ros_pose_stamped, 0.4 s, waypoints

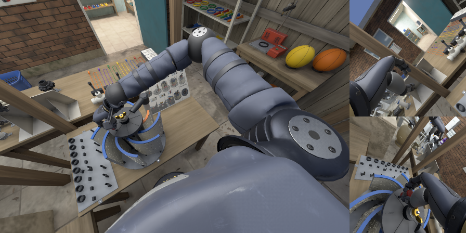R 476 93 1089, 2 0 -100, 47 88 1, 11, tips 19 34 124, 23 58 124, 6 61 124, -10 43 55, -22 42 50. L 710 463 1154, 50 9 -86, -84 29 -46, 34, tips 15 -22 124, 23 -71 125, 6 -71 126, -10 -40 66, -22 -39 60. Base. Head -30 58. Camera 110 -35 1574, 46 -27 -85, -51 -86 0
right_pose: {position: {x: 0.4758, y: 0.0934, z: 1.0890}, orientation: {x: 0.245, y: 0.970, z: 0.002, w: 0.010}}
right_gripper: {position: 0.0108}
right_thumb: {thumb_x: 0.0195, thumb_y: 0.0338, thumb_z: 0.1245}
right_index: {index_x: 0.0235, index_y: 0.0578, index_z: 0.1236}
right_middle: {middle_x: 0.0058, middle_y: 0.0614, middle_z: 0.1243}
right_ring: {ring_x: -0.0098, ring_y: 0.0428, ring_z: 0.0554}
right_little: {little_x: -0.0222, little_y: 0.0417, little_z: 0.0502}
left_pose: {position: {x: 0.7104, y: 0.4631, z: 1.1539}, orientation: {x: -0.585, y: 0.768, z: -0.120, w: 0.231}}
left_gripper: {position: 0.0343}
left_thumb: {thumb_x: 0.0150, thumb_y: -0.0218, thumb_z: 0.1240}
left_index: {index_x: 0.0232, index_y: -0.0710, index_z: 0.1251}
left_middle: {middle_x: 0.0061, middle_y: -0.0712, middle_z: 0.1255}
left_ring: {ring_x: -0.0101, ring_y: -0.0400, ring_z: 0.0658}
left_little: {little_x: -0.0216, little_y: -0.0386, little_z: 0.0596}
base: {forward: 0.0000, left: 0.0000, turn_left: 0.000}
head: {pan: -0.531, tilt: 1.014}

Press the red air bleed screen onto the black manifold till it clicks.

right_pose: {position: {x: 0.4716, y: 0.0922, z: 1.0668}, orientation: {x: 0.245, y: 0.969, z: 0.006, w: 0.025}}
right_gripper: {position: 0.0000}
right_thumb: {thumb_x: 0.0145, thumb_y: 0.0598, thumb_z: 0.1135}
right_index: {index_x: 0.0215, index_y: 0.0518, index_z: 0.1216}
right_middle: {middle_x: 0.0058, middle_y: 0.0454, middle_z: 0.1163}
right_ring: {ring_x: -0.0108, ring_y: 0.0427, ring_z: 0.0555}
right_little: {little_x: -0.0219, little_y: 0.0417, little_z: 0.0501}
left_pose: {position: {x: 0.7104, y: 0.4633, z: 1.1539}, orientation: {x: -0.585, y: 0.768, z: -0.120, w: 0.231}}
left_thumb: {thumb_x: 0.0149, thumb_y: -0.0217, thumb_z: 0.1239}
left_index: {index_x: 0.0232, index_y: -0.0714, index_z: 0.1249}
left_middle: {middle_x: 0.0062, middle_y: -0.0706, middle_z: 0.1255}
left_ring: {ring_x: -0.0102, ring_y: -0.0399, ring_z: 0.0657}
left_little: {little_x: -0.0211, little_y: -0.0386, little_z: 0.0593}
